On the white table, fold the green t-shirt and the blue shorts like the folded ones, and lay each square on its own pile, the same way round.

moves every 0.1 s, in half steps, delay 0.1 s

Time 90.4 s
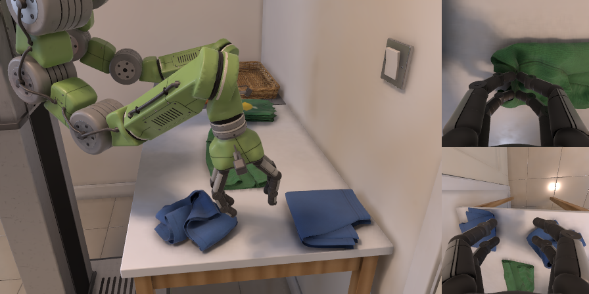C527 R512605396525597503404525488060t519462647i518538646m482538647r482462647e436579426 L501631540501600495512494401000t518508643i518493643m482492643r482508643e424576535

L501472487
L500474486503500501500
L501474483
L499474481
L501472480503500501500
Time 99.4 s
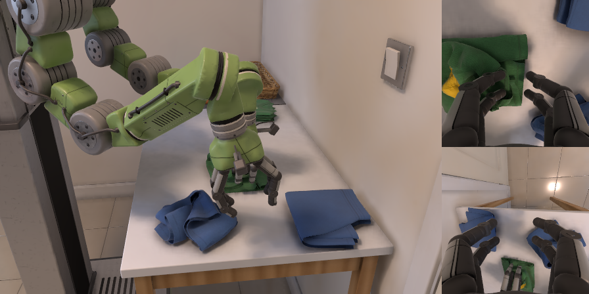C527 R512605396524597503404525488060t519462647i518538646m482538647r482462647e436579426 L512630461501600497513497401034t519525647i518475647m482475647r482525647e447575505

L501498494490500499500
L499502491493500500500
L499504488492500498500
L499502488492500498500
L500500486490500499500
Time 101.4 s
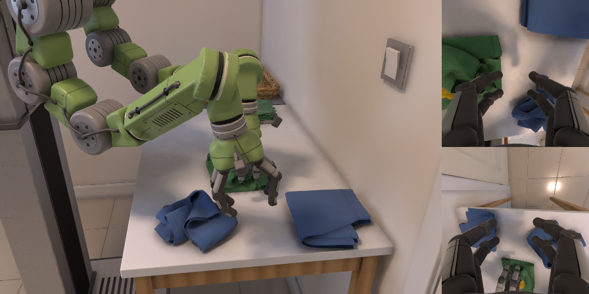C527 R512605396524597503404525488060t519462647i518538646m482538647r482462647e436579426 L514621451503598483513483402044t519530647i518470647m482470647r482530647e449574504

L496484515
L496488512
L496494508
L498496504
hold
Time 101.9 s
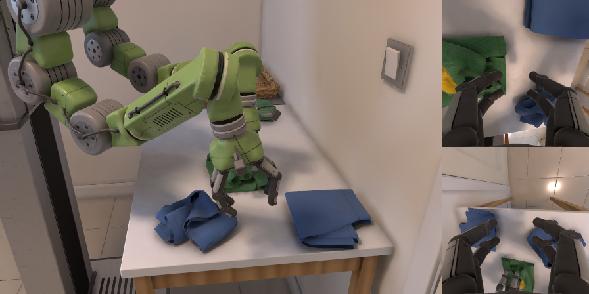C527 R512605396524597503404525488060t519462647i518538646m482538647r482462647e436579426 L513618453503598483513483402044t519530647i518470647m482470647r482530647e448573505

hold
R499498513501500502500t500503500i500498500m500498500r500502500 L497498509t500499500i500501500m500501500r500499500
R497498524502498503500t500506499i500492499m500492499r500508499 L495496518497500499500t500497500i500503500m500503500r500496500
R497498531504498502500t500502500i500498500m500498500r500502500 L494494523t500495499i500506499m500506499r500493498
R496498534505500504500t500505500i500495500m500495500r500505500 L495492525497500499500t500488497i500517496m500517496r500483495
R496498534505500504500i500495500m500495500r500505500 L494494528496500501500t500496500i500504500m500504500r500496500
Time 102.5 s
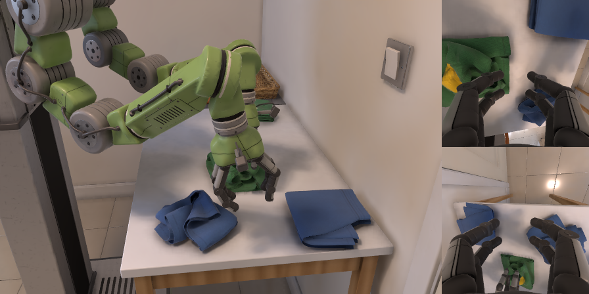C527 R512605402522597506403523488052t519466646i518534646m482534647r482466647e436579427 L513617458503598481513481403031t519524646i518477646m482477646r482523645e446574508

R498498537505500504500t500512498i500483497m500482496r500518496 L496496529494500499500t500493499i500509498m500509498r500491498
R499500539505500504500t500503500i500497500m500497500r500503500 L496498529t500501502i500498502m500498502r500503503
R496500541508498504500t500504499i500495499m500495499r500505499e497486507 L494498531496500501500t500497499i500505499m500504499r500496499e496504508
R497500543508498504500t500512497i500485496m500485496r500515496 L493496533496500501500t500489496i500517494m500517494r500484494
R497500545506498506500t500503501i500498501m500497501r500503501 L493496533494500499500t500496501i500503501m500503501r500497501
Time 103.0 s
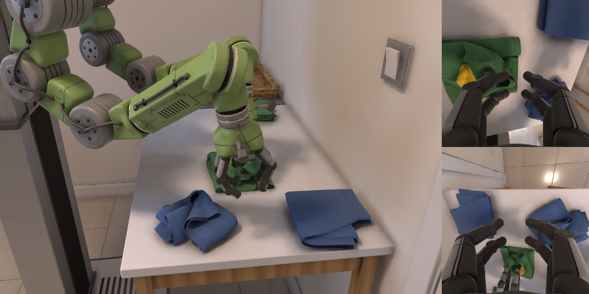C527 R512605411518598511403519488035t518474646i518525645m482524645r482476645e435577429 L512616465503597477513477404020t519519646i518483645m482483645r482518645e444576512

R495502547506500506500t500502502i500500502 L493498536494502499500t500499502r500500502
R498502547508500504500t500502500i500497500m500497500r500503500 L494498535494502499500t500502501i500498502m500497502r500502502
R497504550509498506500t500514495i500480493m500480493r500520493 L493500533496500501500t500492497i500511496m500512496r500488496
R497502550509498506500t500504500i500497501m500497501r500503501 L494498531496500501500t500500501i500498501m500499501r500502501
R497504550509500506500t500500502i500502503 L494498531494500499500t500501502
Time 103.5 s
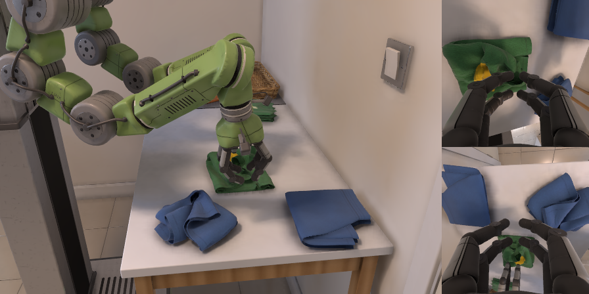C527 R511606426512598518402514489005t518488643i518508642m482508642r482493642e435576431 L510616474504596472512472405002t519511645i518493644m482493644r482507644e440579519

R496504551509498506500t500500501i500500501m500500501r500500501 L494498531494500499500t500504502i500492503
R496504551509498506500t500499501i500501501m500501501r500499501 L493500533494500499500m500496501
R497504553508500504500t500503501i500497501m500497501r500503501 L494500535494500499500r500501500
R497504553508500504500 L493502536496500501500
R498504554506498506500t500504501i500497501m500497501r500503501 L491504537496500501500
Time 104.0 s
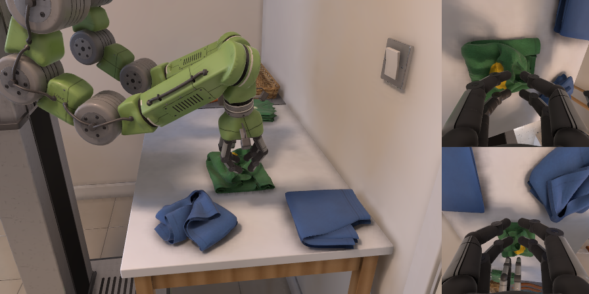C527 R511608439507597525401510489010t519486646i518512646m482512646r482488646e436577432 L509616482504594467512467406013t519515647i518485647m482485647r482515647e436581523

R496506555506498506500t500505500i500495500m500495500r500505500 L491506537493500500500
R496506555505500504500t500506500i500495500m500495500r500506500 L492508534493500500500
R496508555505500504500t500506500i500494500m500494500r500505500 L492510532494500499500
R497508553505498504500t500504499i500495498m500495498r500505498 L493512529494500499500
R497510550508498504500t500512494i500483491m500483491r500517491 L493510526494500499500
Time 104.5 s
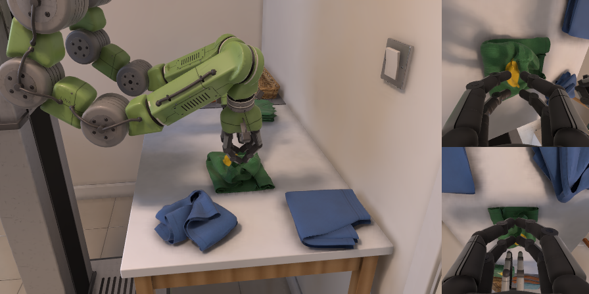C527 R510611455501595530401505488000t519493647i518507647m482507647r482493647e438580435 L507619492505592461511461409014t519515647i518485647m482485647r482515646e431584528

R498510547508500504500t500515492i500479488m500478488r500522488 L494510521496500501500
R497512545505500504500t500507497i500489496m500489496r500511496 L497512517497500499500
R497512543505500504500t500503499i500495498m500495498r500506498 L498514511497500499500
R497512538505500504500t500502499r500505498 L497514507
R496512534504500502500i500495498 L496516505
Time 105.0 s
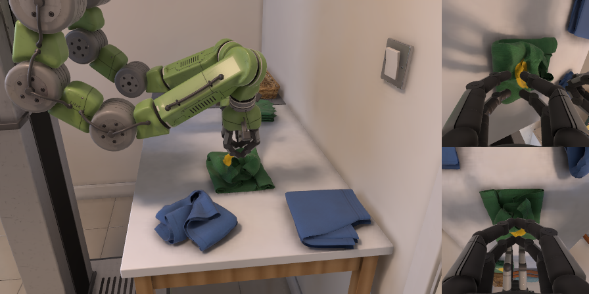C527 R510614467497594534401502488000t519494647i518506647m482506647r482494647e440583437 L507622496505591458511458410014t519515647i518485647m482485647r482515646e430585530

R496512529504500502500t500503498i500495498m500495497 L496520505
R495514525504498502500 L498520504
R494518521t500503498i500496498r500505497 L499520503
R495520518m500495498 L498520501
R498522516 L498518501
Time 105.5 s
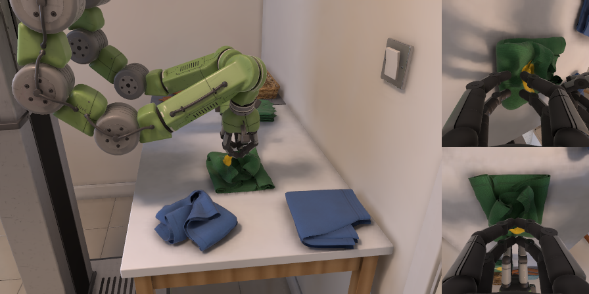C527 R509618474495593536401500487000t519493646i518506646m482507646r482494646e441586438 L507628497505591458511458410014t519515647i518485647m482485647r482515646e428587530

R496522512 L498516501
R497512507 L498510501
Rr500504498
Rt500503499
R497500499
Rm500496498
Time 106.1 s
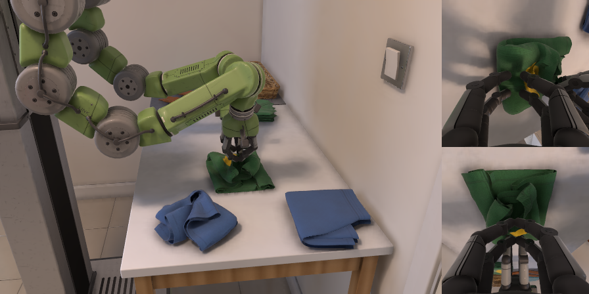C527 R509622476495593536401500487000t519493646i518506646m482506646r482494646e440588439 L507631497505591458511458410014t519515647i518485647m482485647r482515646e428588530

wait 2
Rt500502498
Ri500497498 L499498498
hold
Rt500503499
Ri500497499r500504498
hold
L497500499
L497502499
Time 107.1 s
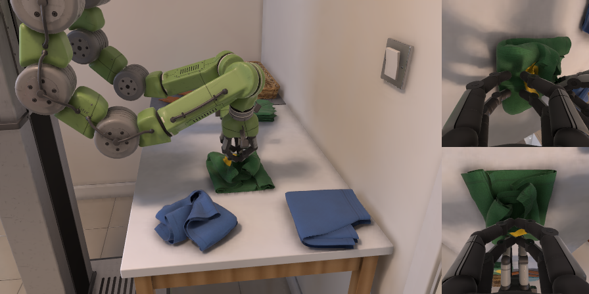C527 R509622476495593537401500487000t519493646i518506646m482506646r482494646e440589439 L507631497505591458511458410014t519515647i518485647m482485647r482515646e428588530

L499502498
L499502498
L499504498
Rm500497498
hold
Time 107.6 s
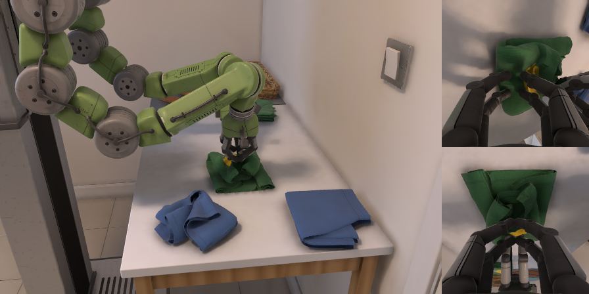C527 R509622476495593537401500487000t519493646i518506646m482506646r482494646e440589439 L507632496505591458511458410014t519515647i518485647m482485647r482515646e428588530

Rr500503498 L497500499
hold
L497502499
hold
L499500498
L499500498
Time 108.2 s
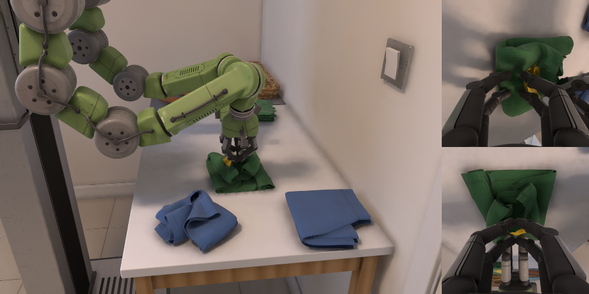C527 R509622476495593537401500487000t519493646i518506646m482507645r482494645e440589439 L507632496505591458511458410013t519515647i518485647m482485647r482515646e428588530

hold
hold
hold
L499502498
hold
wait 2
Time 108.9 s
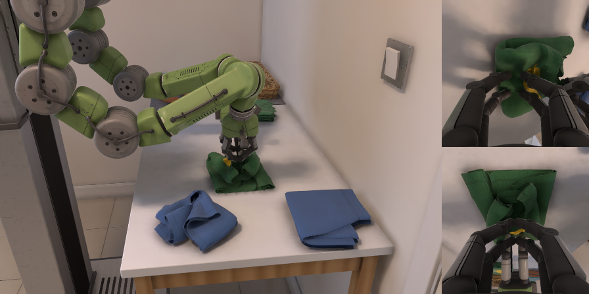C527 R509622476495593537401500487000t519493646i518506646m482507645r482494645e440589439 L507633496505591458511458410013t519515647i518485647m482485647r482515646e428588530

L497500499
L497502499
hold
L500500500
L499502498i500499499
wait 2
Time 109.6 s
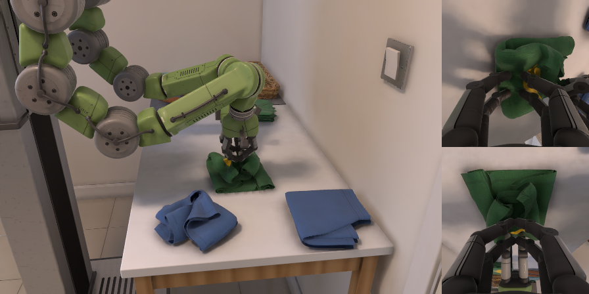C527 R508622476495593537401500487000t519493646i518506646m482507645r482494645e440589439 L507633496505591458511458410013t519515647i518485646m482485647r482515646e428588530

L499500498
Li500499501
R498500501
R499504503 L497502499
R499510503501502502500r500504499
R498512501
R498514501 L500502500
